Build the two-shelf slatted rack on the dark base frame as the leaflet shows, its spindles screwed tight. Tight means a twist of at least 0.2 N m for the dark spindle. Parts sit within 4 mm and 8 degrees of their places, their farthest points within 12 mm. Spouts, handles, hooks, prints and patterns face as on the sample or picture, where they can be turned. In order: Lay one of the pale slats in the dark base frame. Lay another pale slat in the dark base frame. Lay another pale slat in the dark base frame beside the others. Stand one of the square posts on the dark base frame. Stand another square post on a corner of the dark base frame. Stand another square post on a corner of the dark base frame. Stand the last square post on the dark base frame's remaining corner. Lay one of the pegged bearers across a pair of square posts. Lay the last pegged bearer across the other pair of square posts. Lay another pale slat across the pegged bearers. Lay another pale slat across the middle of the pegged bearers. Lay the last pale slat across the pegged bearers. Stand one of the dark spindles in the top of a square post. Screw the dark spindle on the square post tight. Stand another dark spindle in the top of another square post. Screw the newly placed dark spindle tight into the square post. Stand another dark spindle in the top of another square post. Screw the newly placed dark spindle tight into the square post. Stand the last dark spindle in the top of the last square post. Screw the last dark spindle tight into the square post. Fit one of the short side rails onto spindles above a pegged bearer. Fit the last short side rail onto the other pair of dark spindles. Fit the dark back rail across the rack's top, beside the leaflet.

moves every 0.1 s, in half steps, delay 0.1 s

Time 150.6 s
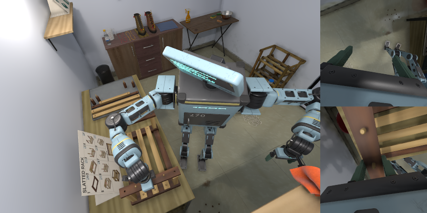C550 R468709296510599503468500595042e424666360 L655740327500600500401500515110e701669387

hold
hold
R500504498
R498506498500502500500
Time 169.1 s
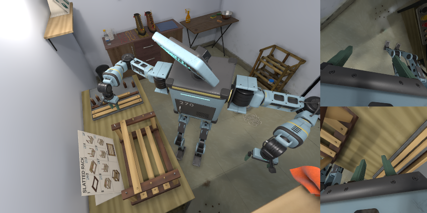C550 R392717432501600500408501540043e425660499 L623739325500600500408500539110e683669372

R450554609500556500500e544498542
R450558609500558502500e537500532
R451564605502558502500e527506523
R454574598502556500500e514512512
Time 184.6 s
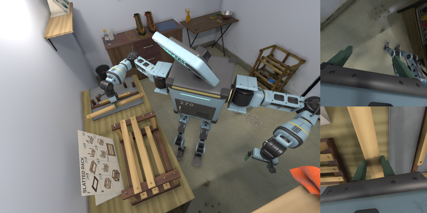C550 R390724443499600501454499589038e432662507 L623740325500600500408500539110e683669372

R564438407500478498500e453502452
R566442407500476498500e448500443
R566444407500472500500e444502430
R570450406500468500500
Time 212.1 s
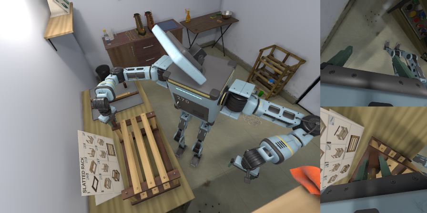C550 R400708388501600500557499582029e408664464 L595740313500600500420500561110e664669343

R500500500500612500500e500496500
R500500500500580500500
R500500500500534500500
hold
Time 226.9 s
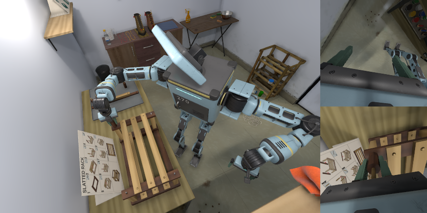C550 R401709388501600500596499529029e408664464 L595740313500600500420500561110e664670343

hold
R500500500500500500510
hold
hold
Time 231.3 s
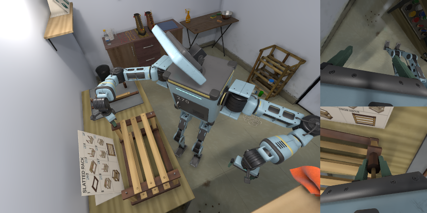C550 R401709388501600499437501578029e408664464 L595740313500600500420500561110e664669343

R500500500500576498500
R500500500500574498500
R500500500500574498500
R500500500500574498500e500494500
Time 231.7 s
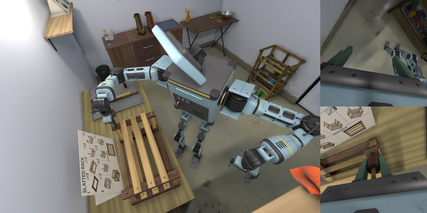C550 R400709388501600500489501599029e408664464 L595740313500600500420500561110e664669343

R500500500500574498500
R502500500500576498500
R502500500500576498500
R502500500500574498500
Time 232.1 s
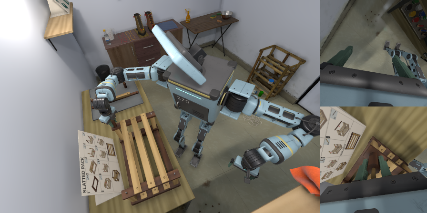C550 R400709388501600500544500590029e408664464 L594740313500600500420500561110e664669343

R502500500500574498500
R500500500500574498500e500494500
R500500500500574498500
R500500500500570498500
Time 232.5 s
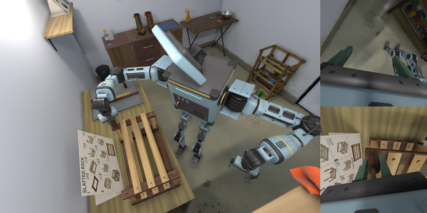C550 R400709388501600500588499547029e408664464 L595740313500600500420500561110e664669343

R502500500500544500500
R502500500500516500500
hold
R500500500
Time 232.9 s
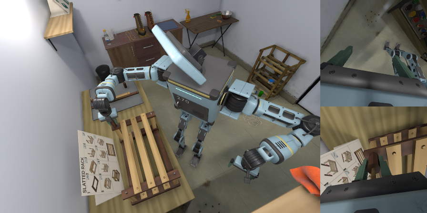C550 R401709388501600500596499529029e408664464 L595740313500600500420500561110e664669343

R500500500500500498500
hold
hold
R500500500500500498510
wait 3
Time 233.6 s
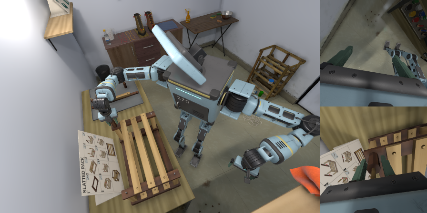C550 R400709388501600500596499529039e408664464 L595740313500600500420500561110e664669343

R500500500500494500500
R500500500500456500500
R500500500500418500500
R500500500500400500500e500498502
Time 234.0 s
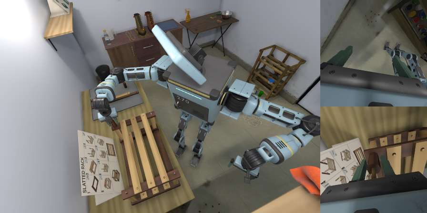C550 R400709388502600500587499549039e408664464 L595740313500600500420500561110e664669343

R500500500498396500500
R500500500498394500500
R500500500500394500500
R500500500500396500500e500496500
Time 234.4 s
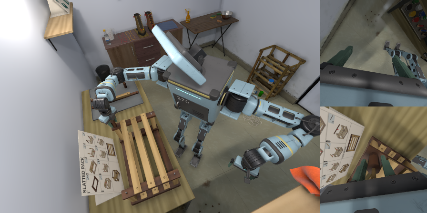C550 R401709388502600499536500593039e408664464 L595740313500600500420500561110e664670343

R500500500500396500500
R500498500500396500500
R500500500500396500500
R500500500500394500500e501498504
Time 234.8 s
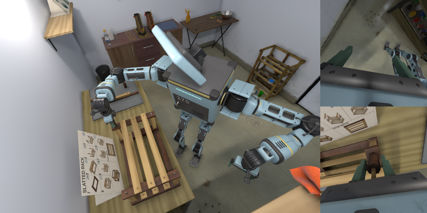C550 R401709388502600500452501588039e408664464 L595740313500600500420500561110e664670343

R500500500500402500485
R500500500500438500500
hold
R500502500500496500500
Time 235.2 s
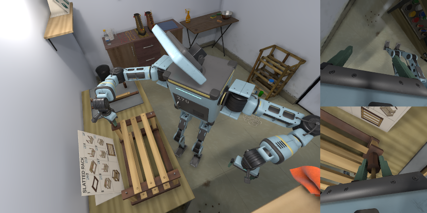C550 R401709388502600500413501549029e408664464 L595740313500600500420500561110e664669343

R500502500500506500500
R500502500500532500494
R500502500500560500500
R500502500500574500500
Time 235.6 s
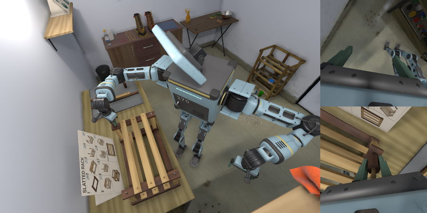C550 R400709388502600500417501555029e408664464 L595740313500600500420500561110e664669343

R500502500500576500500e500496502
R500502500500576500500
R500502500500578500500
R500502500500578500500
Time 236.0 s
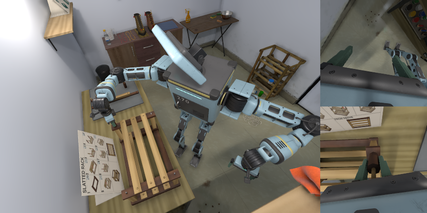C550 R400709388502600500457501590029e408664464 L595740313500600500420500561110e664669343

R500502500500574500500
R500500500500476500500
hold
hold
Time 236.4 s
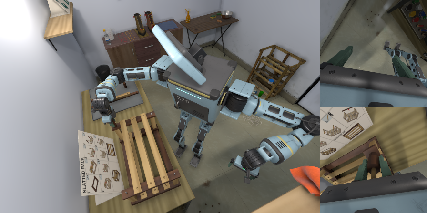C550 R400709388501600500476501597029e408665464 L595740313500600500420500561110e664669343

hold
hold
R500500500500504500500
R500500500500508500500
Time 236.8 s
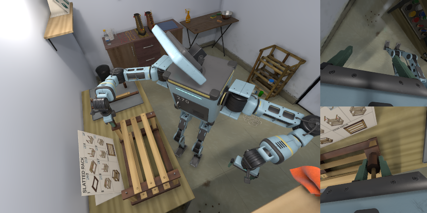C550 R400709388501600500473501596029e408665464 L595740313500600500420500561110e664669343

R500500500500510500500
R500500500500510500500
hold
hold
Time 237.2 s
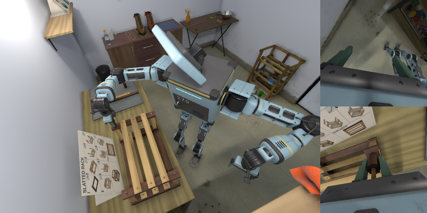C550 R400709388501600500479500598029e408665464 L595740313500600500420500561110e664669343

R500500500500506500500
R500500500500510500500
R500500500500510500500
R500500500500510500500
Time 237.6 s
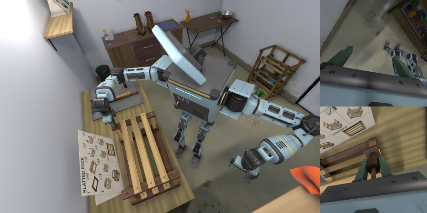C550 R400709388501600500482500598029e408665464 L595740313500600500420500561110e664669343

hold
hold
R500500500500502500510
R500500500500500500513
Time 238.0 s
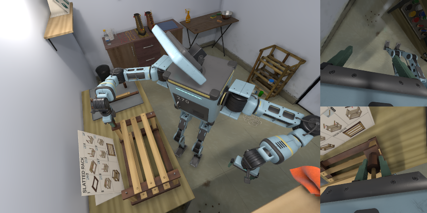C550 R400709388501600500485500599029e408665464 L595740313500600500420500561110e664669343

hold
R500494500
R500472500e500484498
R500446500e501474496
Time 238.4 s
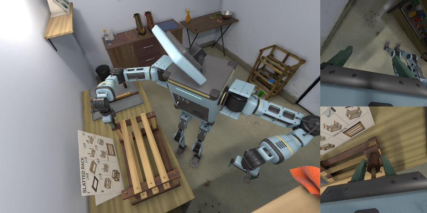C550 R400708388501600500485500599042e408665464 L594740313500600500420500561110e664669343

R500426500
R501422504
R498434526
R495458554
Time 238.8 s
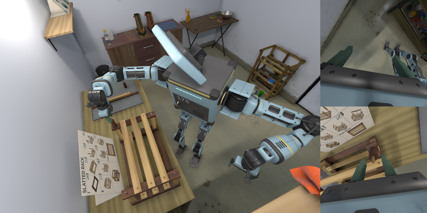C550 R400692389501600499485501599042e408659463 L595740313500600500420500561110e664669343

R494484588500498500500
R494502612500496500504
R492510624
R492510626
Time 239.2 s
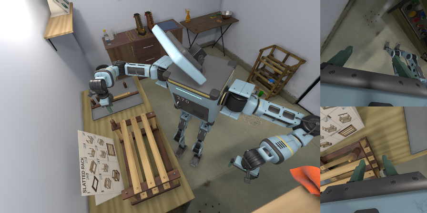C550 R399689409501600499483501599046e410659478 L594740313500600500420500561110e664669343

R492514626502498498500
R492516626502496498500
R492520624
R492522624500498500500e567510600
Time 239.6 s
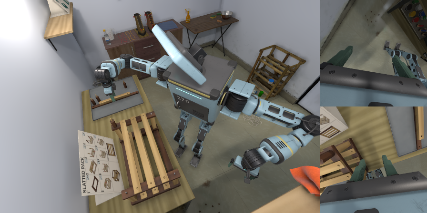C550 R398692437501600500482500598046e419662503 L595740313500600500420500561110e664669343

R492524624500498500500e572514591
R492526624500498500500
R492530622500496500500e581500574
R493534620e585482566
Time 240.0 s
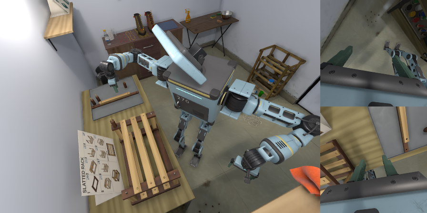C550 R396698464501600499480501598046e436664524 L594739313500600500420500561110e664669343

R493534620502498500500e581474553
R493534620502498500500
R493538620
R491540618500498500500
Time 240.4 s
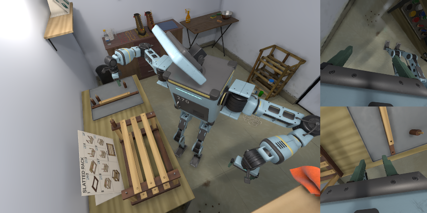C550 R395705491501600500478500598046e453660536 L595740313500600500420500561110e664669343

R491544618500496500500e551510522
R491546618e544514517
R491550616500498500500e535512512
R493552616e525512508
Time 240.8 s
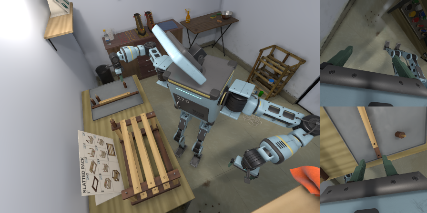C550 R393715517501600500476500597046e465662541 L595740313500600500420500561110e664669343

R492552614500498500500e517516505
R492552612e506516503
R491548604502496502500e498516500
R491542592e492518497
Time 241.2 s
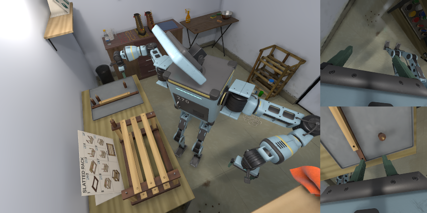C550 R392726542501600499475501597046e468665542 L594739313500600500420500561110e664669343

R495534568
R495522546
R496510522
hold
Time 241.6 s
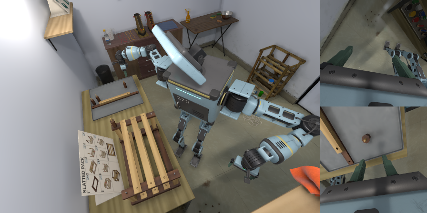C550 R391732556500600500474500597046e467668541 L595740313500600500420500561110e664670343

hold
hold
R500500500
B498499502
B494496508
